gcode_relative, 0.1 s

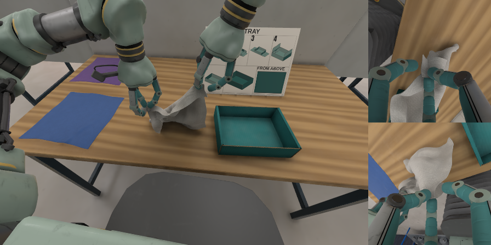R 445 18 1053, 1 33 -94, -86 -48 -17, 16, tips 0 -6 145, 26 15 146, -8 9 146. L 417 180 975, 0 0 -100, 56 83 0, 15, tips 0 5 144, 25 -15 146, -10 -7 145. Base. Head 9 49. Camera 103 13 1278, 65 10 -75, 15 -99 0

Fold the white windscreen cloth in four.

T1 G91 G1 X0.0 Y2.0 Z5.5 A-1.2 B-0.4 C-0.1 S1.1
T2 G91 G1 X1.9 Y5.6 Z9.7 A0.4 B0.1 C0.3 S0.1
